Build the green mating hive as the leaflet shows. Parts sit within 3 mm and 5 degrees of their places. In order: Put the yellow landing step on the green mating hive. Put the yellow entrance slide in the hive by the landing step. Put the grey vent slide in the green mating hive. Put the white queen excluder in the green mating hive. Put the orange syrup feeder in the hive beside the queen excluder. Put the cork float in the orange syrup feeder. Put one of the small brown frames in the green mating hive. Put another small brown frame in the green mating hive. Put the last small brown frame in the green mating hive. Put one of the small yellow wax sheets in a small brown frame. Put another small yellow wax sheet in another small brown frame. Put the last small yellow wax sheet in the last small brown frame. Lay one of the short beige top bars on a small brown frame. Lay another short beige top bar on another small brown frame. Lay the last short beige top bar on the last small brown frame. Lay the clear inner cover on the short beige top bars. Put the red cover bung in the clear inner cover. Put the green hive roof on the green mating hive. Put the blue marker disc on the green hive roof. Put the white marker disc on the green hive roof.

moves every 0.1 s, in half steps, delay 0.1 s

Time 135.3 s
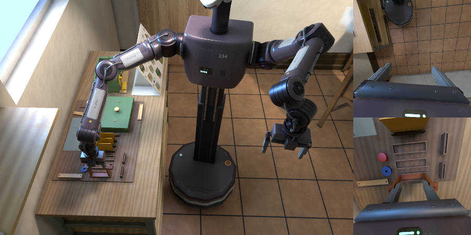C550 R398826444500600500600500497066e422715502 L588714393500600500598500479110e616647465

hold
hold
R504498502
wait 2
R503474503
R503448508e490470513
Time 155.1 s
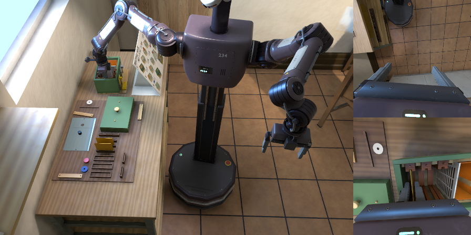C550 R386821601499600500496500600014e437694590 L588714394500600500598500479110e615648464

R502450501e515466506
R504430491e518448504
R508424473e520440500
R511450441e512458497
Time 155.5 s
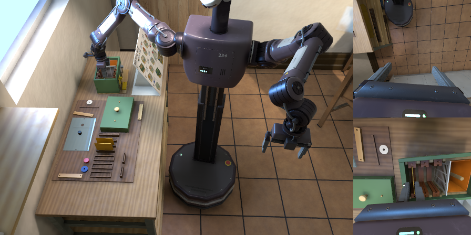C550 R386808598499600500496500600014e441683591 L588714394500600500598500479110e615648464

R513486410500502500500e499484493
R512506394e489502491
R512510394500502500500e483508488
R513510396498502499500e480512487
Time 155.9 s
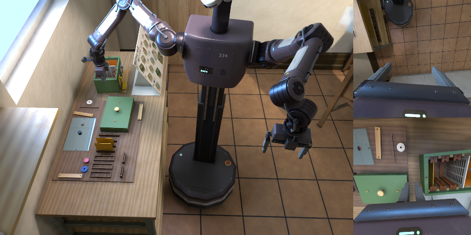C550 R388807580499600500497500600014e441681590 L589714394500600500598500479110e615648464

R516508398498502499500e477516483
R517508396500502500500e472520479
R517508396500502500500e469520476
R515508395500502500500e464524469
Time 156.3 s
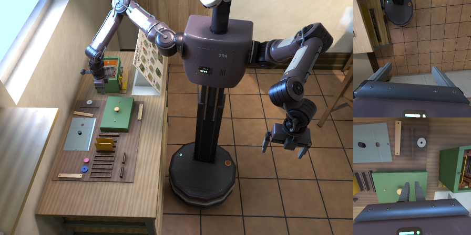C550 R391809557499600500499500600014e436684587 L588714394500600500598500479110e615648464

R514508395500502500503e461528463
R513508396500502500500e461530459
R515508397498502499500e460532452
R515508397498502499500e462532448
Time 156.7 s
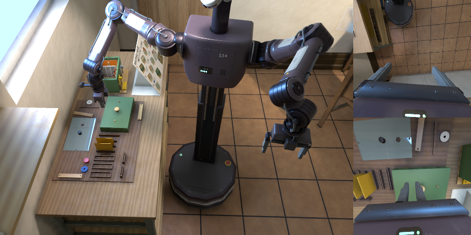C550 R394811530499600500500500600017e426692577 L588714394500600500598500479110e615647464

R515506397500502500500e461532439
R515506397500502500500e463536436
R514508399500502500500e467536431
R513508405
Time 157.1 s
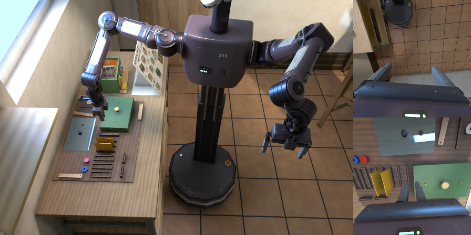C550 R396813507500600500502500600017e418699563 L588714394500600500598500479110e616647464

R514506419500502500500
R511502435
R510502452
R506500467
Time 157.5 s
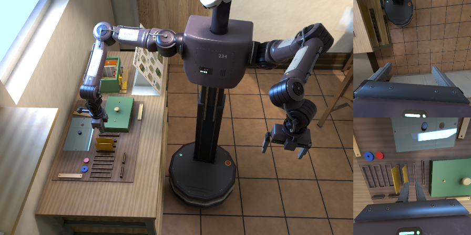C550 R399815492500600500503500600017e415703552 L588714393500600500598500479110e616647465

R505500478
R503500488
hold
hold
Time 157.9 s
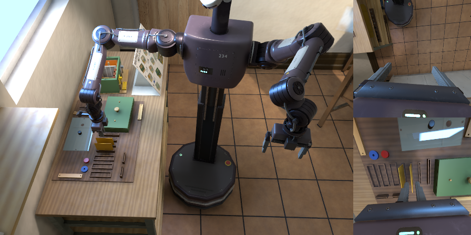C550 R399815489500600500503500600017e414704549 L588714394500600500598500479110e616647465

hold
R505514504
R505528504
R505534502500498500500
R504534502
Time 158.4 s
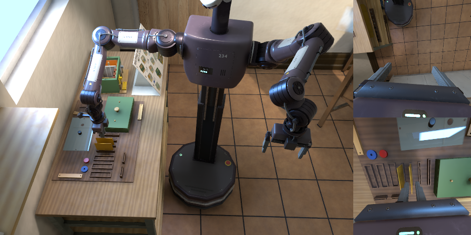C550 R399819489500600500503500600017e414706547 L588714394500600500598500479110e616647465

R504532502
R501524503
R503512503
hold
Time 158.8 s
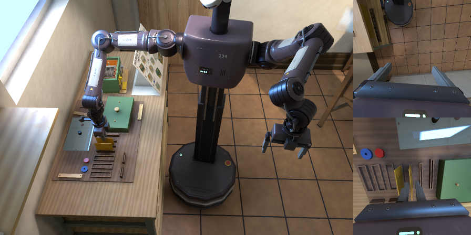C550 R399826489500600500502500600017e414707544 L588714394500600500598500479110e615647465

hold
R502498501500500500483
hold
hold
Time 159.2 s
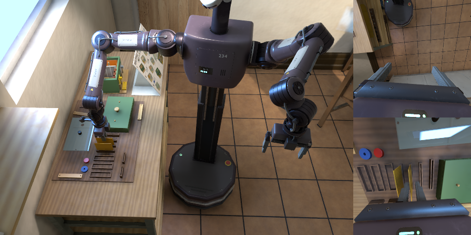C550 R399826489500600500502500600017e414707544 L588714394500600500598500479110e616647465

hold
hold
hold
hold
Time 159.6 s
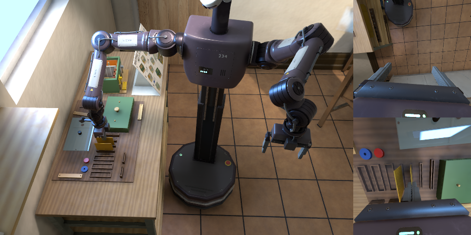C550 R399826489500600500502500600001e414707544 L588714394500600500598500479110e616647465

hold
R503476503
R502452505
R501436512
R502432525
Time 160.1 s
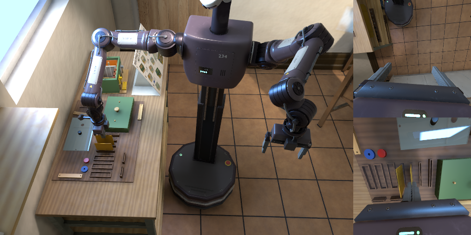C550 R399818490500600500502500600001e414705549 L588714393500600500598500479110e616647465

R496442555
R492460588
R492472603499498502500e529474578
R494476604e535474579
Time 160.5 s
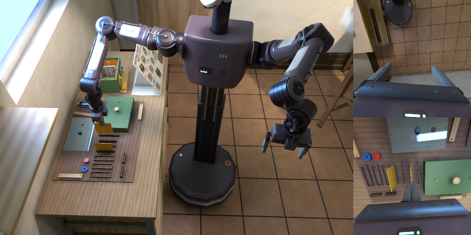C550 R397808506499600500502500600001e419698565 L588714394500600500598500479110e616647465

R492476603499498502500e540470572
R491476605e541470562
R492476603502498501500e544470559
R492476602501498503500e547470553
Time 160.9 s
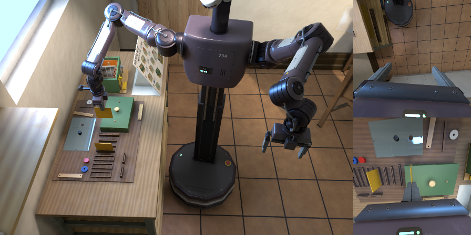C550 R395803529498600500500500600001e429691581 L588714394500600500598500479110e615647464

R493476606e549470548
R491474605e551470544
R490476607500498500500e547470536
R491476605499498502500e547472532
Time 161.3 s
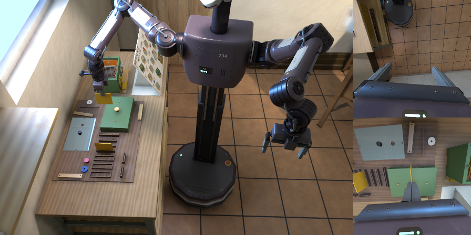C550 R393798552497600500499500600001e441684591 L588714394500600500598500479110e615648464

R492476603501498503500e543474526
R494476604
R491474605
R491476605499498502500
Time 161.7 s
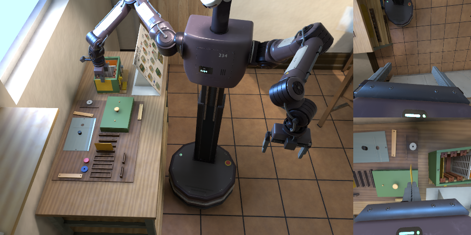C550 R391794572496600500498500600001e448680595 L588714394500600500598500479110e615648464

R491482605
R491486605501498503500e503470488
R491490599e491470481
R494496587e491490490
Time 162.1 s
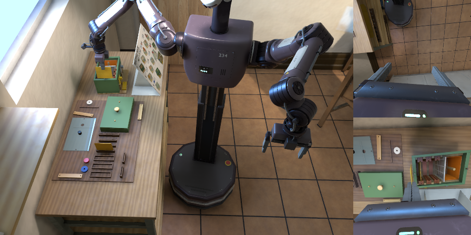C550 R388790595495600500497500600001e452674595 L588714394500600500598500479110e615648464

R495500570499500502500
R496500555
R498500539
R503500523
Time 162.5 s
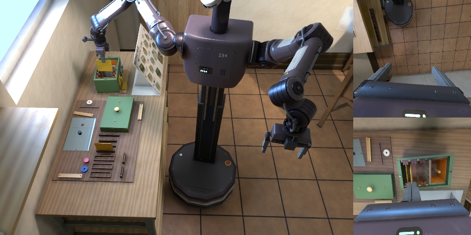C550 R387790608494600500496500600001e451674594 L588714394500600500598500479110e615648464

R502498510502498501500
hold
hold
hold
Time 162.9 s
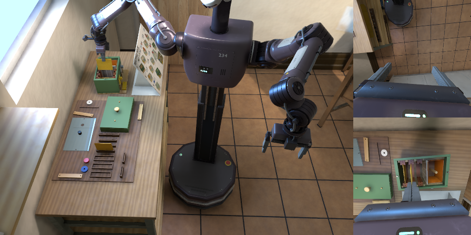C550 R387790610494600500495499600001e450674594 L588714394500600500598500479110e615648464

R503512503
R503524503498500499500
R502528501
R502524501
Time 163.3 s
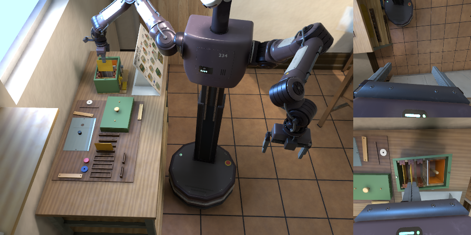C550 R387794610495600500495500600001e449676595 L588714394500600500598500479110e615648464

R504518502
R504514502
R505510502
R505506502
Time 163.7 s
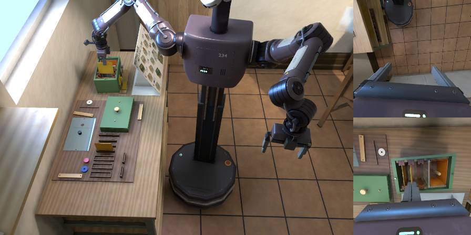C550 R387798610495600500495500600001e448679595 L588714394500600500598500479110e615648464

R506504501
R504504502501500498500
R502506501500500496500
R500508500500500496500
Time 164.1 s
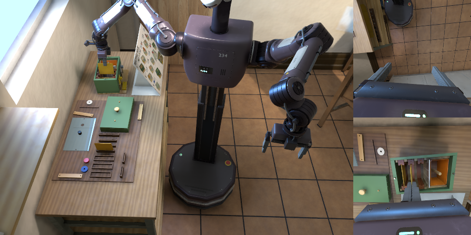C550 R387800610496600500495500600001e447680595 L588714394500600500598500479110e615648464

R499506502
hold
R504498502
hold
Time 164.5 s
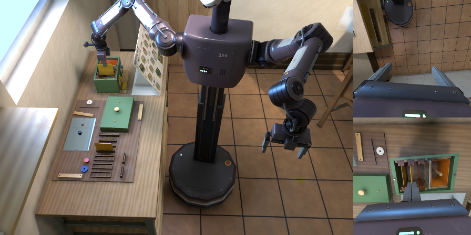C550 R387801610497600500495500600001e446681594 L588714394500600500598500479110e615648464

R501500503501500498500
R499514502500500496500
R497528501500500496500
R497540501500500496500
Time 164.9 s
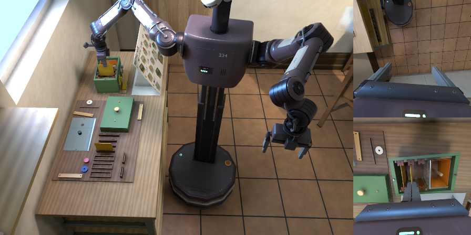C550 R386804610499600500495500600001e443684593 L589714394500600500598500479110e615648464

R499544502500500496500
R502548501
R502550501
R504542502
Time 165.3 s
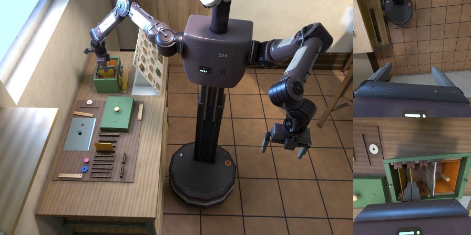C550 R386815610502600500495500600001e439693592 L588714394500600500598500479110e615648464

R504532502
R504524502
R501516503
R502508501
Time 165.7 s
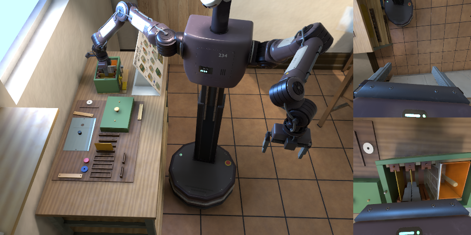C550 R386821610502600500496500600001e437697591 L588714394500600500598500479110e615648464

hold
hold
R502500501500500500513
hold
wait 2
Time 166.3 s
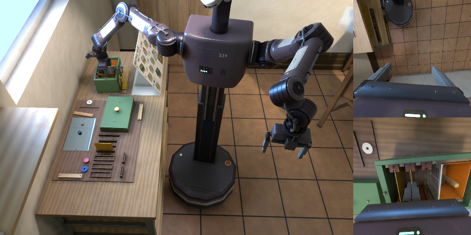C550 R386821610501600500496500600001e437698591 L588714394500600500598500479110e615648464

hold
hold
hold
hold
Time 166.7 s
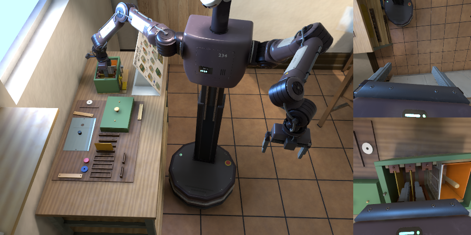C550 R385821610501600500495500600014e437698591 L588714394500600500598500479110e615648464

hold
hold
hold
hold
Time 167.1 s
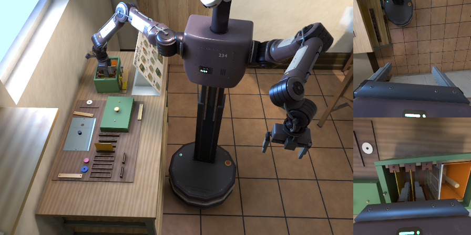C550 R386821610501600500495500600014e437698591 L588714394500600500598500479110e615648464

R504494502
R504474502
R504452500e516466509
R506430487
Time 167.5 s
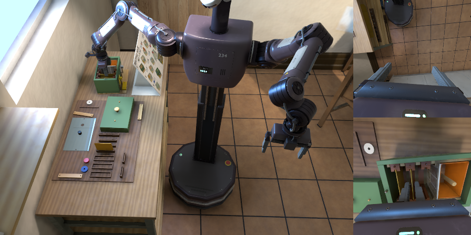C550 R386816610501600500496500600014e439694592 L588714394500600500598500479110e615648464

R507422470
R508450436
R511486406500502500500
R511506391
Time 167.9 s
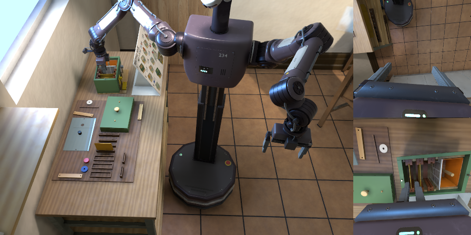C550 R387806597501600500496500600014e442683592 L589714394500600500598500479110e615648464

R511510391497502501500e492502494
R513508392497502501500e491510496
R514508393500502500500e484512491
R517508392500502500500
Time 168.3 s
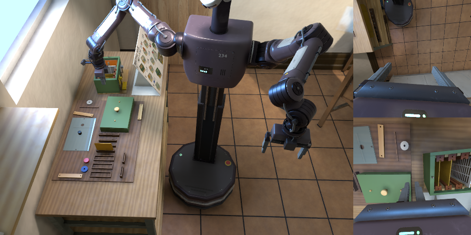C550 R389808573501600500497500600014e439684590 L588714394500600500598500479110e615648464

R515506391
R513506390500502500500
R513508392e464530469
R513508392500502500500
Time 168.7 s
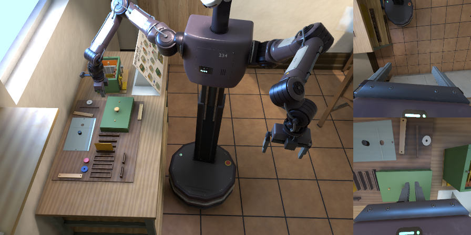C550 R392810548501600500499500600014e433689584 L588714394500600500598500479110e615648464

R513506392
R514506393500502500500
R513506392497504501503
R513506392e462536442
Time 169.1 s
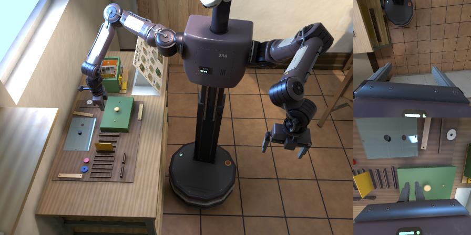C550 R394811524500600500501500600014e424694574 L588714394500600500598500479110e615647464

R513506392500502500500e463538436
R513506392
R514508395
R513506401499502502500
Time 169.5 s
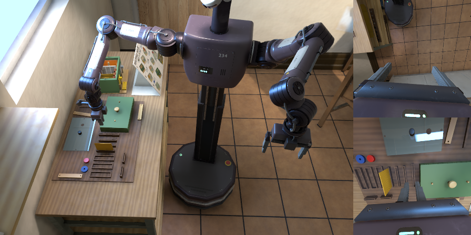C550 R396813503501600500502500600017e418700563 L588714394500600500598500479110e616647464

R513504412
R511502431
R509502449
R506500466500502500500
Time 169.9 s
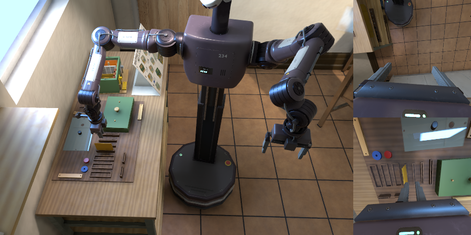C550 R398815485500600500503500600017e414705548 L588714393500600500598500479110e616647465

R504500476
R504500486
hold
hold
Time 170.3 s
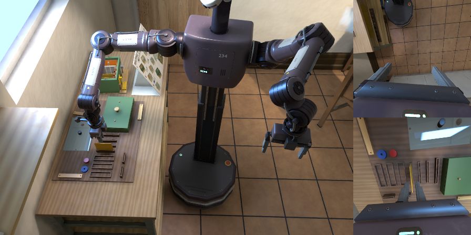C550 R399815480500600500504500600017e413706542 L588714394500600500598500479110e616647465

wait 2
R503512503
R503528503500498500500
R505536502
R504534502
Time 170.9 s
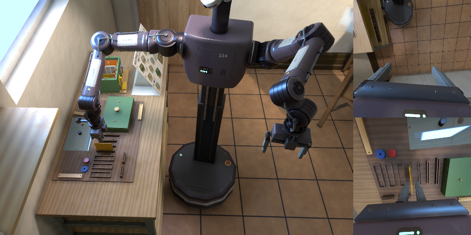C550 R399819480500600500503500600017e413708540 L588714394500600500598500479110e616647465

R504530502
R503524503
R503512503
hold
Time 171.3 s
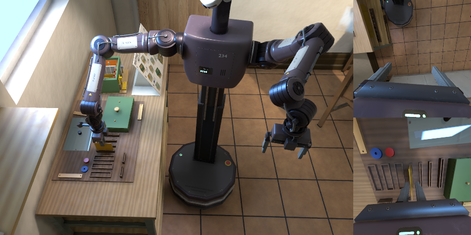C550 R399826481500600500503500600017e413709537 L588714394500600500598500479110e616647465

R502498501
R502498501499498502483
hold
R504498502500500500500
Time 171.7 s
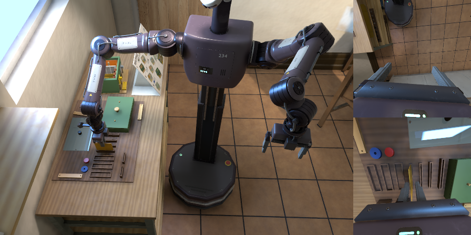C550 R399826480500600500502500600017e413709537 L588714394500600500598500479110e616647465

hold
hold
hold
hold
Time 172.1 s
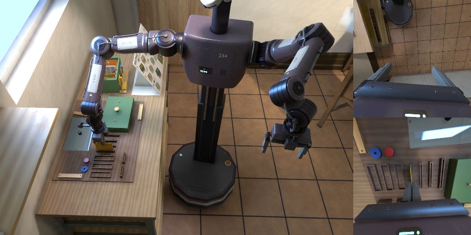C550 R399826480500600500502500600001e413709537 L588714394500600500598500479110e616647465

hold
R503474503
R502452505
R501434513
R502430531
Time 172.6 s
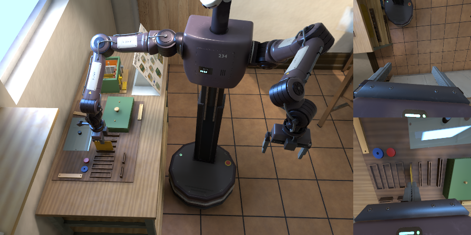C550 R399821480500600500502500600001e413708540 L588714393500600500598500479110e616647465

R497442562
R494462593
R492474608499498502500e522480588
R492476608
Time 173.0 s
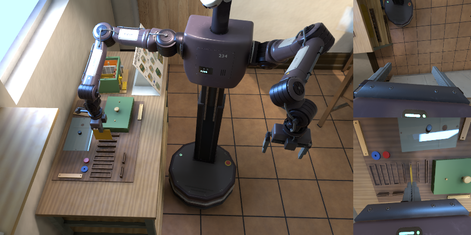C550 R398809493500600500502500600001e416702555 L588714394500600500598500479110e616647465

R494478609
R494478609502498501500
R493476606
R492476608501498503500e551474568
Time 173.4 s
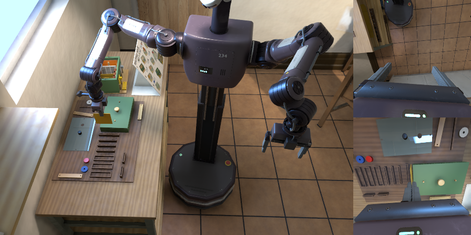C550 R396804520498600500500500600001e427694578 L588714394500600500598500479110e615647465

R491476610e553476563
R494478609e553474554
R493478610e552468545
R491478610499498502500e551472538
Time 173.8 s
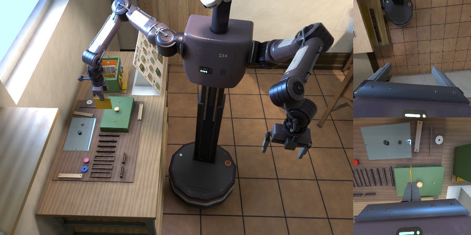C550 R394800540497600500500500600001e436690588 L588714394500600500598500479110e615647464

R492476608e549474532
R492476608501498503500e545474526
R492476608e539476520
R494478609e535480515
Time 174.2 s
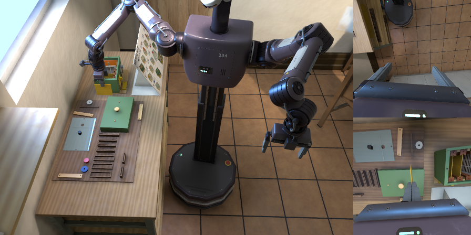C550 R391794567496600500498500600001e450682597 L588714394500600500598500479110e615647464

R494480609e528480510
R493482610499498502500e515466496
R491488610e498456479
R492492608501498503500e485462474
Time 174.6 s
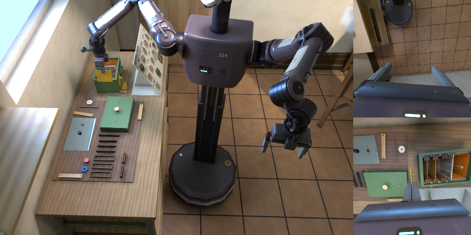C550 R389791591495600499497501600001e453675596 L588714394500600500598500479110e615648464

R492496602e487486485
R494500593
R495502576
R498500560501498503500
